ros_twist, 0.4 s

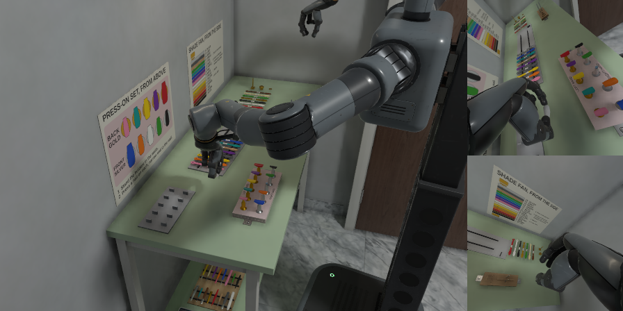R 437 -423 353, -1 0 -100, 97 -25 -1, 22, tips 17 28 124, 25 66 125, 6 66 124, -13 40 66. L 485 266 94, -11 26 -96, -37 89 28, 10, tips 17 -27 108, 26 -64 109, 6 -44 71, -13 -40 63. Base. Camera -5 1107 790, 38 -75 -54, -89 -45 0

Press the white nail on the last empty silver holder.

right_twist: {linear: {x: 0.000, y: 0.000, z: 0.000}, angular: {x: 0.00, y: 0.00, z: 0.00}}
right_gripper: {position: 0.022}
right_thumb: {thumb_x: 0.000, thumb_y: 0.000, thumb_z: 0.000}
right_index: {index_x: 0.000, index_y: 0.000, index_z: 0.000}
right_middle: {middle_x: 0.000, middle_y: 0.000, middle_z: 0.000}
right_ring: {ring_x: 0.000, ring_y: 0.000, ring_z: 0.000}
left_twist: {linear: {x: -0.072, y: -0.048, z: -0.001}, angular: {x: -0.14, y: -0.02, z: -0.92}}
left_gripper: {position: 0.008}
left_thumb: {thumb_x: 0.000, thumb_y: 0.000, thumb_z: 0.000}
left_index: {index_x: 0.000, index_y: 0.000, index_z: 0.000}
left_middle: {middle_x: 0.000, middle_y: 0.000, middle_z: 0.000}
left_ring: {ring_x: 0.000, ring_y: 0.000, ring_z: 0.000}
cmd_vel: {linear: {x: 0.000, y: 0.000}, angular: {z: 0.000}}
